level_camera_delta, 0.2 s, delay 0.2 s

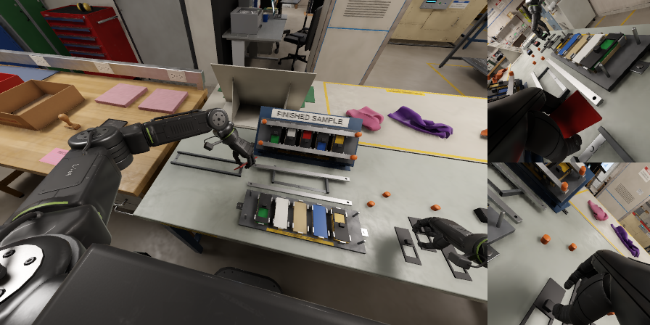R 493 493 120, 0 100 0, 21 0 98, 14, tips 13 21 104, 13 58 105, 6 36 62, -8 34 55, -18 33 50. L -2 499 381, 1 100 0, -94 1 35, 12, tips 14 -29 102, 19 -53 104, 5 -54 104, -8 -33 50, -18 -34 45. Base. Camera 1426, 0 79 62, 100 0 0

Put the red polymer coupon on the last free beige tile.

R502501500500501500499t500500500i500499500m500500500r500500499l500500500 L611485433498492492514t499510503i501494502m500496501r500499504l500500503 B500500500
